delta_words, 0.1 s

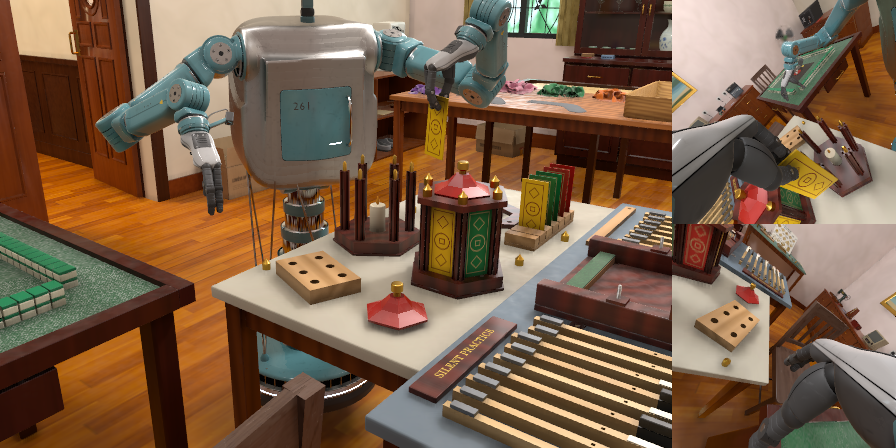R -261 394 1236, 0 100 0, 35 0 -94, 96, tips 15 -12 123, 21 106 124, 4 106 125. L 218 224 1375, -8 100 3, 85 5 53, 0, tips 16 -38 124, 22 -51 126, 4 -52 126. Base. Camera 544, 0 34 94, 100 1 0

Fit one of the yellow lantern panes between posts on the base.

R right 0 L left 42 up 6 away 7 cw 4 tipleft 1t501492498i499505497m500503499 B500500500
